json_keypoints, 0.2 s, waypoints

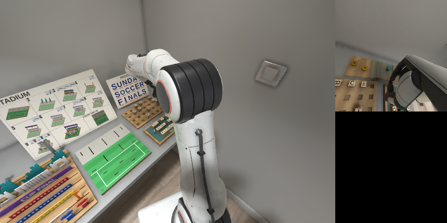R 613 -109 90, 1 0 -100, -4 -100 0, 3, tips 25 49 155, 26 82 157, 9 64 89, -14 60 80, -31 59 73. Camera 17 125 637, 66 -27 -70, -38 -92 0
{"arm": {"points": [612.3, -108.5, 210.1, 614.0, -97.5, 90.1, 613.0, -120.4, 90.2], "thumb": [24.5, 49.1, 154.8], "index": [25.5, 82.4, 156.7], "middle": [9.0, 64.2, 89.4], "ring": [-14.4, 59.5, 80.0], "little": [-30.9, 59.0, 72.6]}}

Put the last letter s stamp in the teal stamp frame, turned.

{"arm": {"points": [593.8, -110.7, 212.3, 595.8, -101.1, 92.3, 591.8, -120.7, 92.3], "thumb": [25.4, 56.1, 151.8], "index": [26.5, 76.4, 153.7], "middle": [9.1, 64.5, 89.3], "ring": [-14.3, 61.5, 79.0], "little": [-30.3, 58.9, 72.5]}}
